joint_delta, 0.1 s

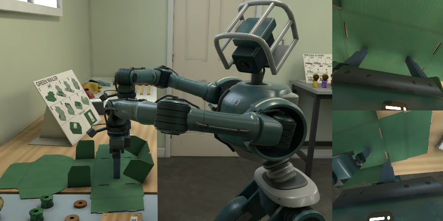R joints 104 31 -90 93 102 -96 62, 468 -111 99, 0 0 -100, 3 -100 0, 0. L joints 101 12 -103 78 103 -82 65, 501 17 15, 1 0 -100, 1 -100 0, 107. Torso joints 269. Base. Camera 462 1113 481, -11 -97 -23, -99 11 2

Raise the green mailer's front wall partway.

R511479508441480496462501 L488500494500497510497501 B500500500
